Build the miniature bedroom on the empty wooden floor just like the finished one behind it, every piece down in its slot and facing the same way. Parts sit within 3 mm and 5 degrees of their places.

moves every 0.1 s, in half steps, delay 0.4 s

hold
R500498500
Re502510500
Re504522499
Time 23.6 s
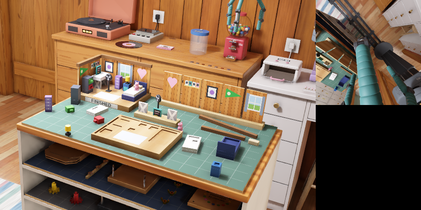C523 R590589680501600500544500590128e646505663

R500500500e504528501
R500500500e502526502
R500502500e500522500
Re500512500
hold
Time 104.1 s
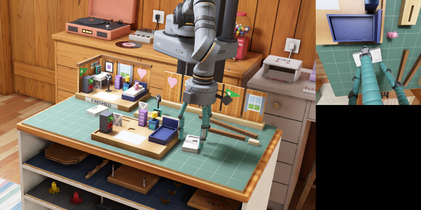C523 R543661569500600501473499596084e540549614

hold
R500498500500500500493
R500486500500500500504
R500468500
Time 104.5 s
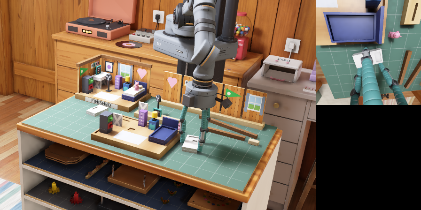C523 R543663569500600501473499596070e540550614

R494440503
R484418503500504502500
R456418502502510502500
R427436503504516501500
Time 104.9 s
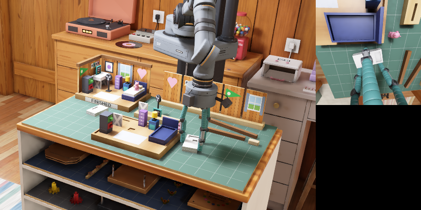C523 R543661569500600501473500596069e540547615

R407470502504522501500
R401500503505524503500
R427526503505516503500
R460538501502510502500
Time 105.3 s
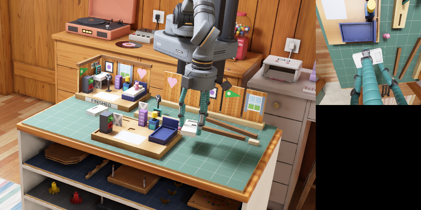C523 R537645570499600501478499597069e535539620

R484538499
R494528499
R498514500
hold
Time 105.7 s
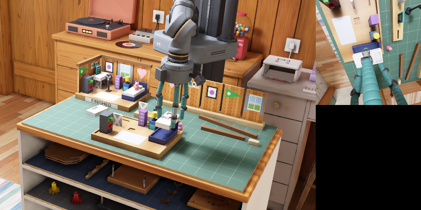C523 R520646570499600505492495600069e526542618

R502500500
hold
hold
hold
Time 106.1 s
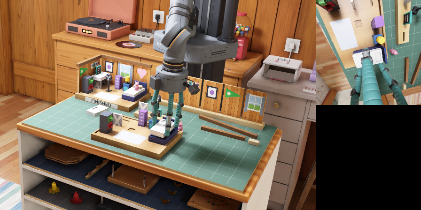C523 R518651570498600504493496600069e525544617

R502500502
R503502506500500502500
R503504504
R502504502
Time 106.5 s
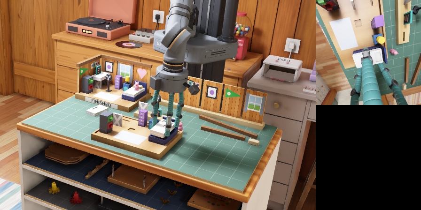C523 R518651570498600504493496600069e525544617

R500506500
R500506500
R500504498
hold
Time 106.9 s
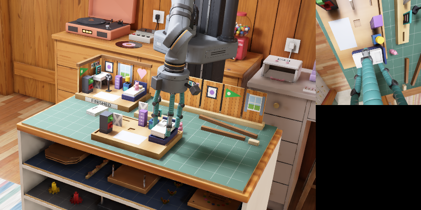C523 R519651571497600504493495600069e526544617

R501500496
hold
R502500498500500498500
R500502498497500496500
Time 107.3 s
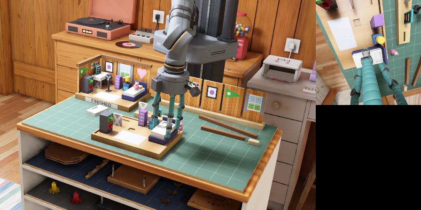C523 R519653571497600504493495600069e526545616

R500504500495500497500
R500506500495500497500
R500508500496500499500
R498508502
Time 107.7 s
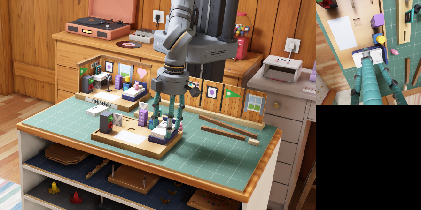C523 R519653570499600504493496600069e525545616

R500504500
R500502500
hold
hold
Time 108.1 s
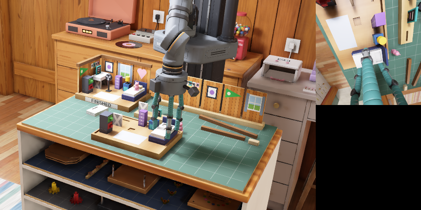C523 R519654571500600500493500600069e525544617

R500502500500500500510
R500502500500500500509
hold
hold
R500496502
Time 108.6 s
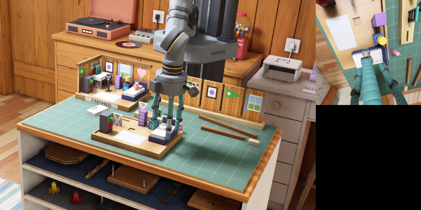C523 R519654571500600501493499600070e525544617

R500488500
R500472500
R500454500
R509442515500488500460
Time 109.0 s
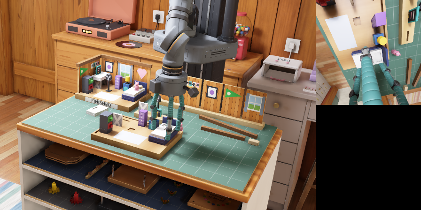C523 R519654571500600501493499600078e525544617

R521438537500464500460
R533450561500442500460
R542478578502426500460
R545510579502422500464
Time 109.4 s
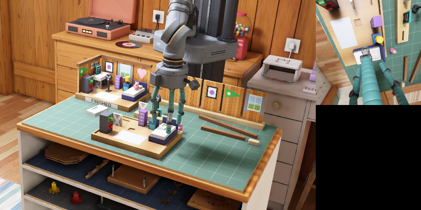C523 R520645572500600501489499599078e525538621

R539536570502430500500
R530548554502448500500
R517548529502472500500
R506540513502488500500
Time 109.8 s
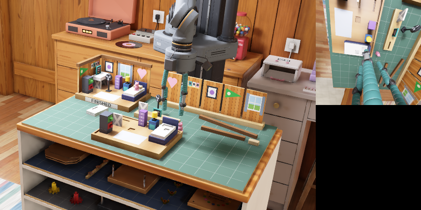C523 R528640587500600500442500582050e530526631

R501530504
R500518500
R500508500
hold
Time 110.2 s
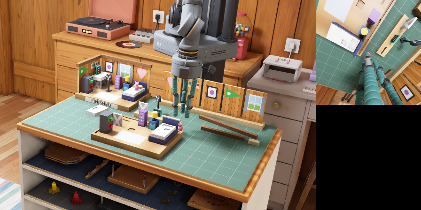C523 R532649594500600500423499564031e532527630

hold
hold
hold
R500510500
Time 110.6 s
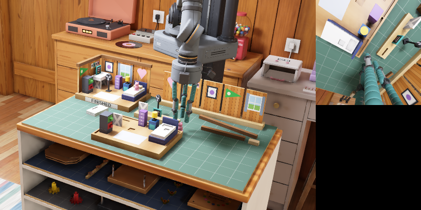C523 R532652595500600501423499564031e532529628

R500522500500498500500
R500532500
R500538498
R500534500
R500524500500500500482
R500514500
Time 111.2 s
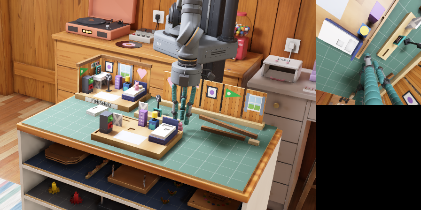C523 R532656595500600501422499563031e532531626

R500506500
R500502500
hold
hold
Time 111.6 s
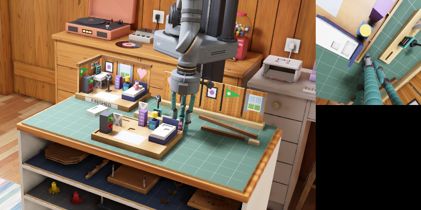C523 R532662595500600501422499563027e532535622

R500498500
R500482500500500500495
R500462500500498498500
R495434495500484498500
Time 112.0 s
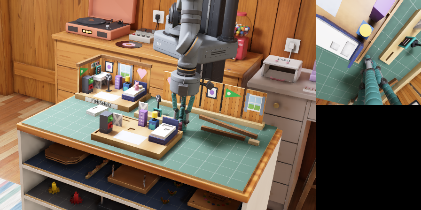C523 R532662595500600501422499563017e532536622

R489416486502464498500
R483426475503440493500
R480448465503420491500
R477470459500408490500
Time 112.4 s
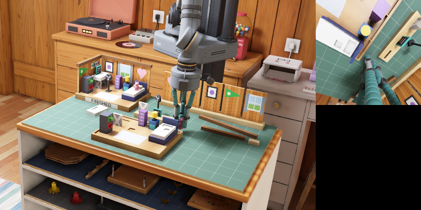C523 R532654594500600500419500559016e531530627

R477486459498406488500
R477496459496408489500
R475502460494408489500
R475506460492408487500
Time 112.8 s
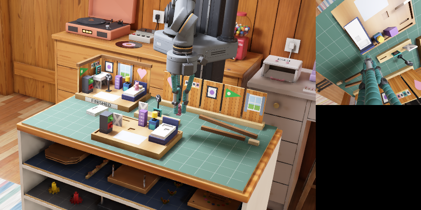C523 R528641587505600503400505508016e525528630

R477510459490410488500
R480518465490422490500
R483522473492436491500
R489524482495458493500
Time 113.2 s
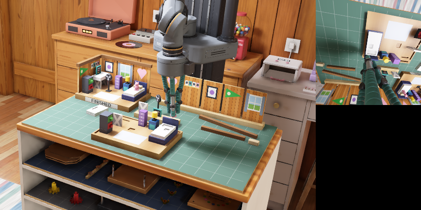C523 R522642579512599505419513443016e517535624

R494524491495478497500
hold
R500504500
R500500500500500500500
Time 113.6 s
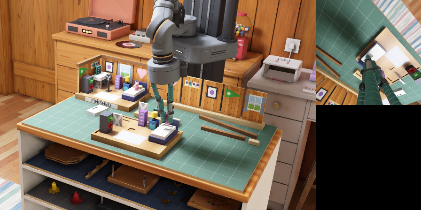C523 R519646573517598507455514412016e512544619

hold
hold
R502502500
R502506500
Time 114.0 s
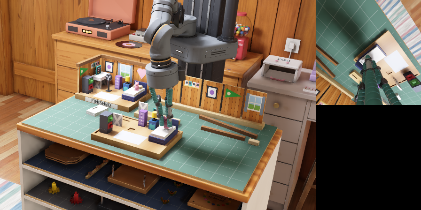C523 R519648573516598506458513410016e511545619

R502508498
R500508498
hold
R498502500
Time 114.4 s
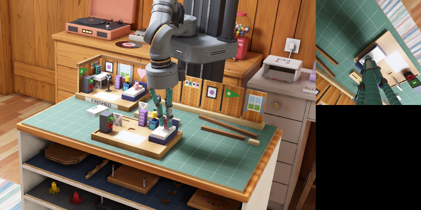C523 R519648572516598507458513410016e512545619

R496500499
R496502499
R498502500499500504500
R500502500496500511500
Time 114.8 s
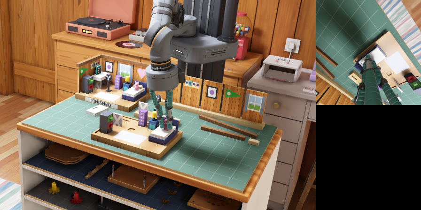C523 R519650572516598507458513410016e511546618

R504504501493500519500
R506506501492500522500
R506506501495500515500
R504504499497500509500e524492498
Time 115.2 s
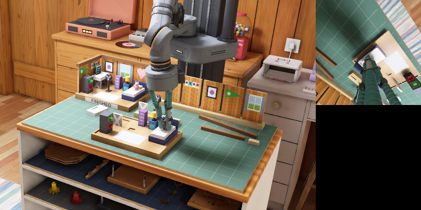C523 R518650572513599505458510410016e513545619

hold
R502502500500500502500
R500502500
hold
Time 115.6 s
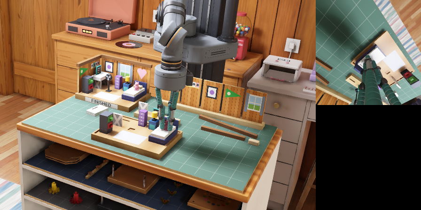C523 R519651572501600501457501410016e519542620

R500502500500500500510
hold
hold
hold
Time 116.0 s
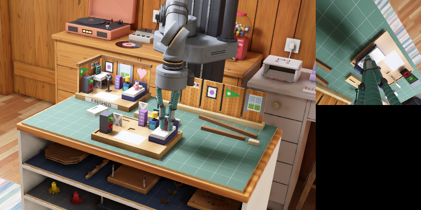C523 R519651572500600501457501410016e520541619

R500498500
R500490500
R500478500
R500458502
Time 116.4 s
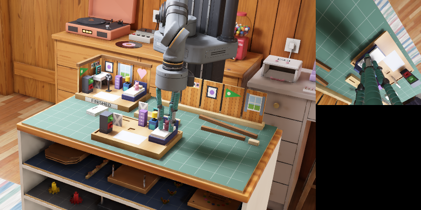C523 R519651572500600501457501410027e520541619

R507444503502500500531
R536448506
R571466510504502497500
R594492514506502497500
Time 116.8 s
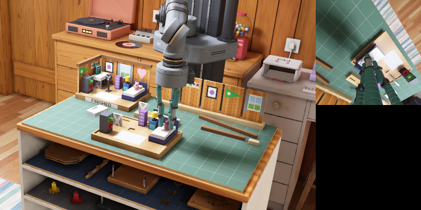C523 R519646572500600501457501410027e520539621

R600510513508502497500
R600520515508500497500
R598520513506500497500
R598520513506500497500
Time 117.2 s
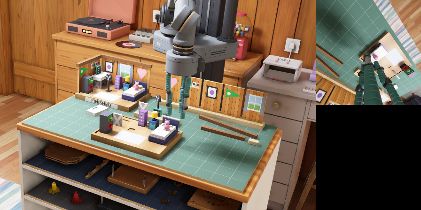C523 R532638574502600503456503410047e527535624

R602520512506502497500
R600522513506502497500
R598520513506500497500
R598520515505500495500
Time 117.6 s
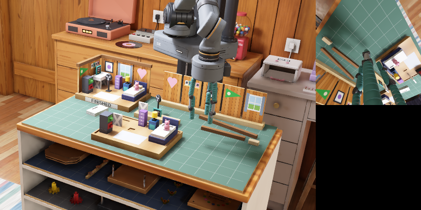C523 R554643577503600508456508411058e540538621

R598520513505502495500
R592524512506502497500
R583526510504500497500
R562528507502500498500
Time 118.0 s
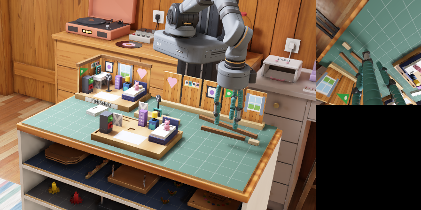C523 R575647580505599512455513412058e554544620

R541526505502500498500
R521524502
R510520500
R504510499
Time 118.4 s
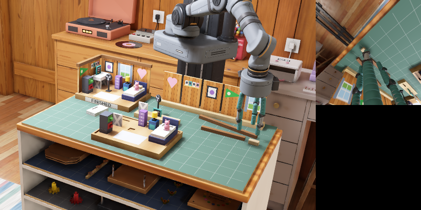C523 R593653583507599516455517412058e565552619

R502502500
hold
hold
hold
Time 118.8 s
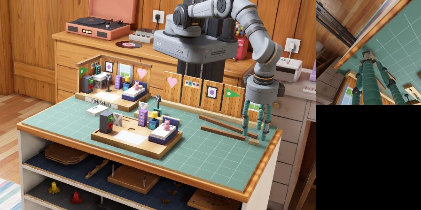C523 R596657583507598516455518413058e567556618

R500510498
R500518498
R500522500
R500520500500502500481
R500514500
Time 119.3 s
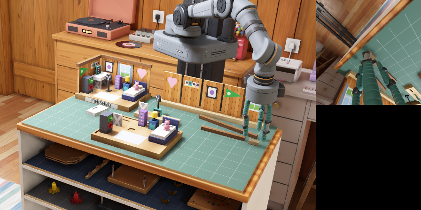C523 R596658583508598516455518413058e567556618

hold
hold
R500500500
hold
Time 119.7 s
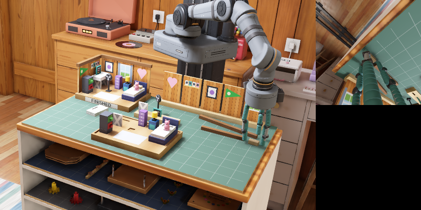C523 R596662583508598516454518413054e568559617

R500498500
R500488500
R496476501500498500506
R478458500
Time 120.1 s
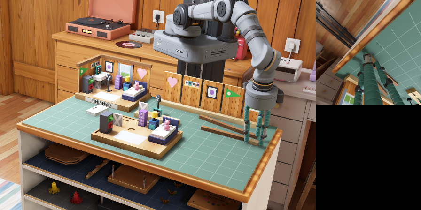C523 R596662583508598516454518413042e568559617

R453446500
R423456502498500502500
R402470499499500504500
R394476499499498504500
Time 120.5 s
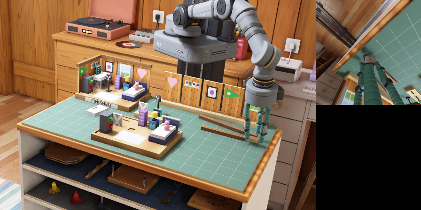C523 R594657583508598516455517412042e566555618

R394478499499498504500
R394478499497498507500
R394478499
R394478499497500505500
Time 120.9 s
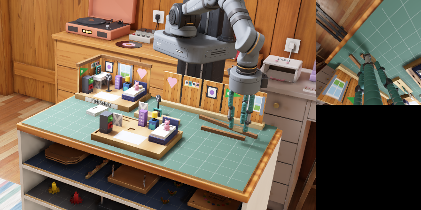C523 R575649583506599514455515412042e553544620

R394478499497500505500
R392476501499498506500
R394478501499498506500
R400490498
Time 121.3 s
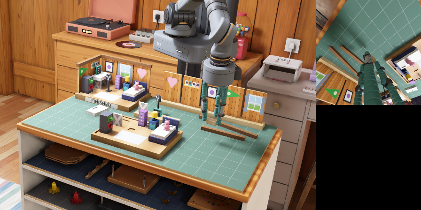C523 R552644582503599511455512411042e539538622

R412504497499500504500
R441522498
R474538501498500502500
R494538499
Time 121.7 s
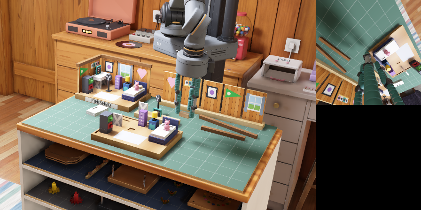C523 R529640582500599510456509411042e526534625

R500526498
R500514500
hold
hold
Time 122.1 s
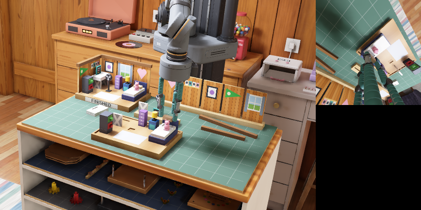C523 R521646582498600509456508410042e522537623

hold
hold
R500502500496500503500
R500506498492498503500
R500506498492498503500
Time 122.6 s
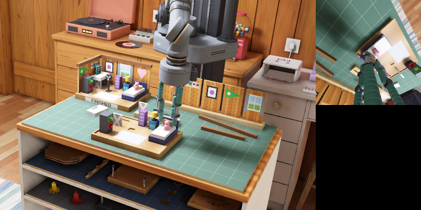C523 R521648582498600509456507411042e522538622

R500506500496500501500
R502504502
hold
R504500501
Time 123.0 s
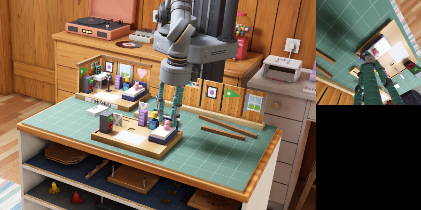C523 R521649582496600505457503410042e522537623

R504500501
R502502500504500497500
R500502500507500493500
R498504498508500488500
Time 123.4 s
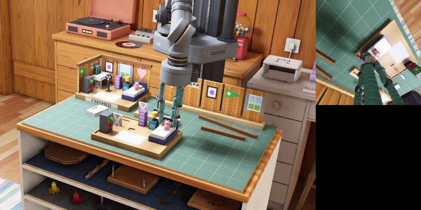C523 R522649582496600505456503410042e522536623

R497504496508500488500
R497506496506500491500
R498506498503500493500
R498504498502500498500
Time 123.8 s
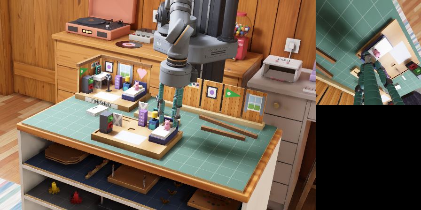C523 R522650582501600509457508410042e520539622

R500502500
hold
hold
R500502500500500500510
